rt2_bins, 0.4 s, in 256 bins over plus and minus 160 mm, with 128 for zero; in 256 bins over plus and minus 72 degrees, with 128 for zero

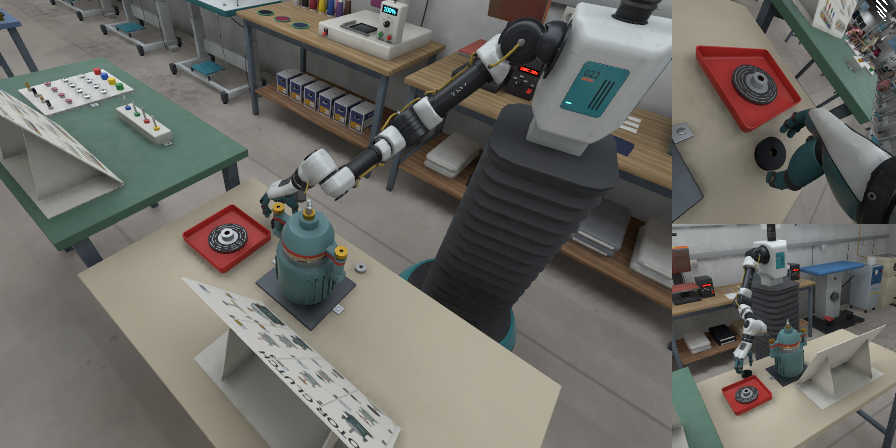R 421 -615 47, -1 0 -100, 27 -96 0, 65, tips 15 7 124, 24 87 125, 6 87 126, -10 40 66, -22 39 59. Base. Camera 1012 -171 770, -64 -28 -71, -48 87 8

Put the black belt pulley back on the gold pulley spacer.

0 128 128 107 128 128 128 83 128 128 128 128 128 128 128 128 128 128 128 128 128 128 128 128 128 128
